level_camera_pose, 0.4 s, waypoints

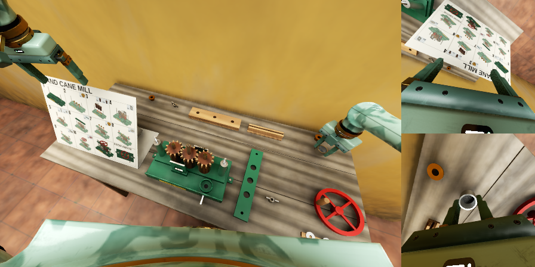R 505 569 314, 1 100 -2, 43 -2 -90, 38. L -398 282 384, 0 99 15, -100 -1 6, 110. Base. Camera 622, 0 82 57, 100 0 0
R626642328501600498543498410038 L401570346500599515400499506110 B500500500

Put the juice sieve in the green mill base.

R613617325498600500554501416000 L400570346
